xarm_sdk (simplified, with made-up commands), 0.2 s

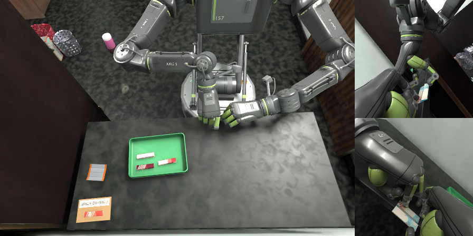R 481 -67 776, 4 2 -100, 99 15 4, 29, tips 16 16 107, 16 77 108, 6 44 74, -10 40 66, -21 39 60. L 487 -28 788, 13 -59 -80, -17 78 -60, 0, tips 21 -44 80, 17 -51 125, 6 -43 74, -10 -40 67, -22 -39 60. Base. Camera 843 -110 1512, -44 -11 -89, -7 99 -9
right.set_servo_cartesian([480.9, -66.7, 776.3, 177.8, -0.8, 98.8])
right.set_gripper_position(257)
right.move_thumb(16.5, 16.5, 106.7)
right.move_index(16.4, 77.4, 107.5)
right.move_middle(6.1, 43.6, 74.4)
right.move_ring(-9.6, 40.3, 66.0)
right.move_little(-21.4, 38.9, 59.9)
left.set_servo_cartesian([486.6, -27.8, 788.2, -142.9, -0.1, -167.5])
left.set_gripper_position(0)
left.move_thumb(21.1, -43.9, 80.3)
left.move_index(16.7, -51.0, 125.4)
left.move_middle(5.9, -43.5, 74.2)
left.move_ring(-9.9, -40.0, 66.5)
left.move_little(-22.4, -38.5, 59.8)
base.move(0.0, 0.0, 0.0)

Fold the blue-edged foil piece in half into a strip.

right.set_servo_cartesian([485.6, -66.3, 775.5, 177.8, -0.7, 98.8])
right.set_gripper_position(254)
right.move_thumb(16.4, 16.0, 106.4)
right.move_index(16.5, 77.5, 107.6)
right.move_middle(6.1, 43.6, 74.5)
right.move_little(-21.0, 38.9, 60.2)
left.set_servo_cartesian([486.4, -28.0, 781.7, -143.4, -0.1, -167.5])
left.move_thumb(21.0, -44.5, 80.2)
left.move_index(16.0, -51.8, 125.0)
left.move_middle(5.9, -43.5, 74.1)
left.move_ring(-9.9, -40.0, 66.4)
left.move_little(-22.4, -38.6, 59.7)
